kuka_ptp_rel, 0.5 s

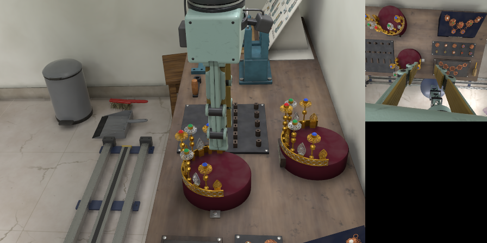R joints -15 29 123 2 28 19, 624 162 269, 0 1 -100, -9 -100 -1, 60. Torso joints 229. Camera 658 -476 730, -13 81 -57, 99 11 -8

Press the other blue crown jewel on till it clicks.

PTP_REL {A1 2.46, A2 0.38, A3 -1.92, A4 -0.23, A5 1.54, A6 -2.25}
